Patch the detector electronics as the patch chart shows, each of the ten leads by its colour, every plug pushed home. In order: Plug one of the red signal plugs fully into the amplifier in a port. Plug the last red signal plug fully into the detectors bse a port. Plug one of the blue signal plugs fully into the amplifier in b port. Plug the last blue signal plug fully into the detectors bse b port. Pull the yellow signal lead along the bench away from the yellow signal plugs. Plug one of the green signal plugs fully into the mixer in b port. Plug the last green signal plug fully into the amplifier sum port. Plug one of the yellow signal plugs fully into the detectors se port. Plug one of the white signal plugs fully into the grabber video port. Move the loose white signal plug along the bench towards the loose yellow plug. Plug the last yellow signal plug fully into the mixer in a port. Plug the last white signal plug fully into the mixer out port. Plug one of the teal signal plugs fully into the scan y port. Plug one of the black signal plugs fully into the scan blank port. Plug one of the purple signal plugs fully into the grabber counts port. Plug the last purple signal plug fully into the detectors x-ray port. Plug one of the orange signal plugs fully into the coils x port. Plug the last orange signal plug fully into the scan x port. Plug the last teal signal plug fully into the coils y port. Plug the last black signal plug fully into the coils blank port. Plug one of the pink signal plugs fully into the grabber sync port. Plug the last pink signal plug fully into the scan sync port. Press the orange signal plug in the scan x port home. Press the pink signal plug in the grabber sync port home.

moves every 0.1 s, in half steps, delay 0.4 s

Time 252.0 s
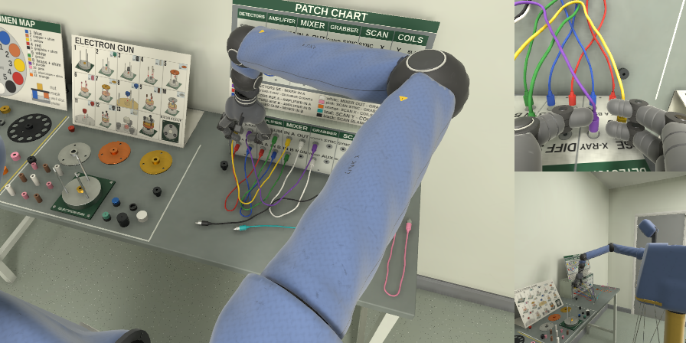C549 R486716470495598519405490529015t500480659i515518660m485518660e561600378

R564482462499500497500
R586496452
R593498449497500498500e565498441
R599498446498500496500e567494434
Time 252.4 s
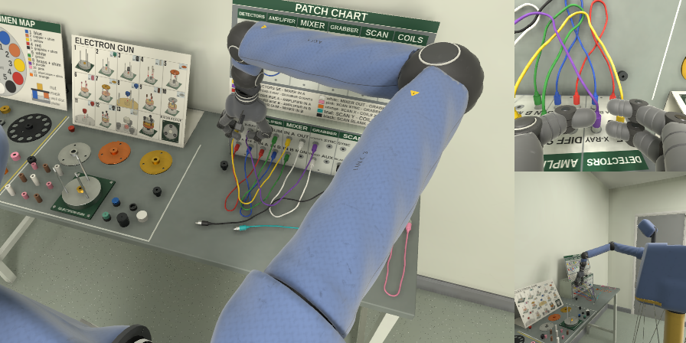C549 R489710465495598520405490528013t500482658i515518660m485518660e566595373

R597496447498500496500e563496433
R597494447498500496500e562502430
R597494447498498496500e558500430
R599496446498498496500e557502427
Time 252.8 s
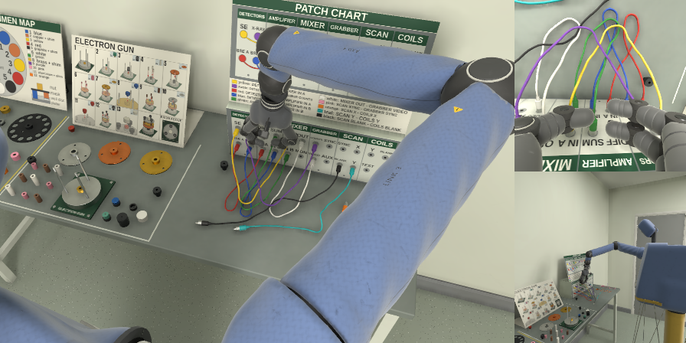C549 R506710456497598519405491528014t500481658i515518660m485518660e577595364

R598496445498500496500e553502427
R598496445499500494500e551506426
R598498445499500494500e546506425
R596500449498500496500e543508428
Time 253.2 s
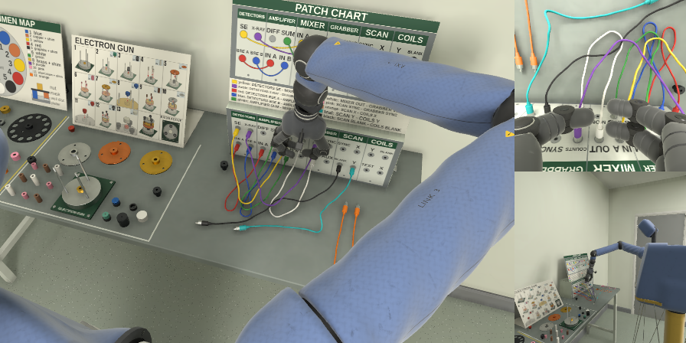C549 R530709444499598518404494527014t500481658i515518660m485518660e593593345

R594508450498500496500e539514430
R585532454498500496500e533526443
R573556463499500494500e525534459
R550568477e516534477
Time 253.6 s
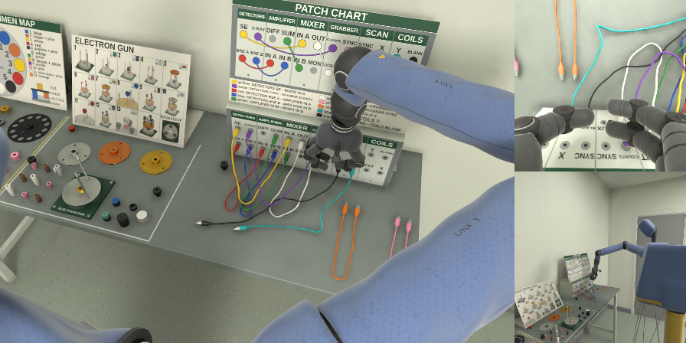C549 R551709433501598518404496527014t500481658i515518660m485518660e603594328

R529562487
R510536495499500497500
hold
hold
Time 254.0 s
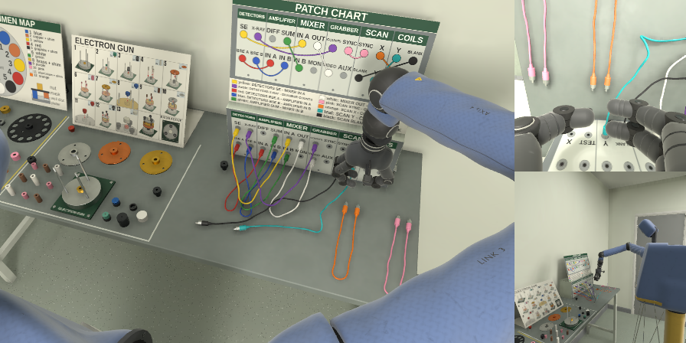C549 R567720425504599517404499527014t500481658i515518660m485518660e609599319

hold
hold
R498498499
R489506498501500503500
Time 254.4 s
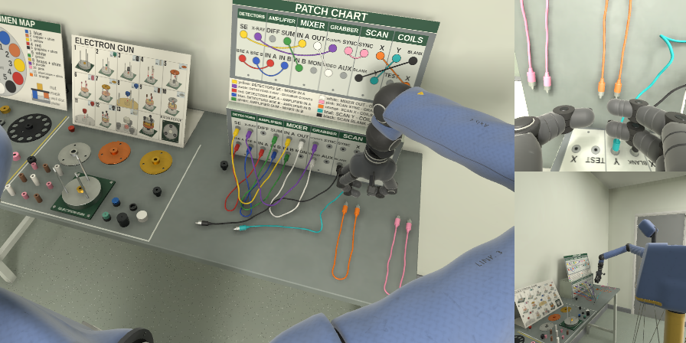C549 R569725425505599516404500527014t500481658i515518660m485518660e609602319

R474522496503502507500
R471546494504502509500
R480570495504502509500
R490576496503502507500e503542502
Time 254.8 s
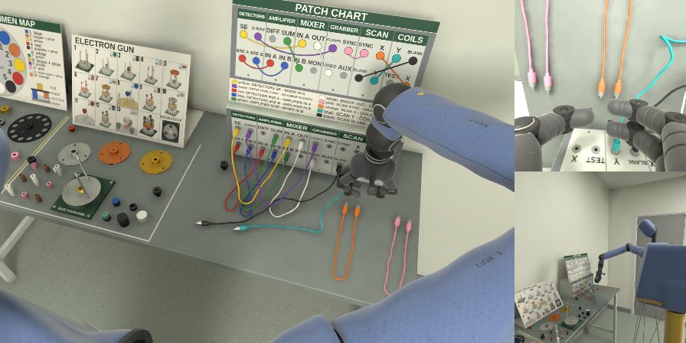C549 R569725425505599516404500527014t500481658i515518660m485518660e609602319

R495564497
R505538496
R521512492
R525506490
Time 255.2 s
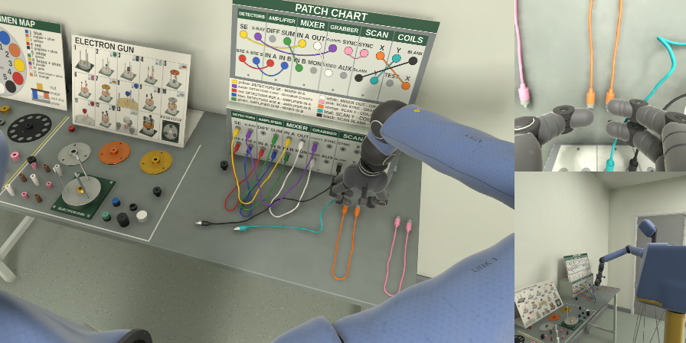C549 R564739424499598518404494529014t500481658i515518660m485518660e610610320

R514516492
R501520498
R497510501
hold
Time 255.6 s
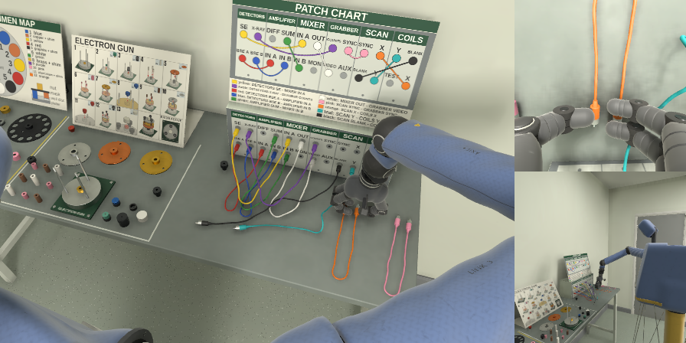C549 R567744423499598518405493529014t500481658i515518660m485518660e610612319

Rm500500501
hold
Rt500505500i500496500m500495500
Rm500495500
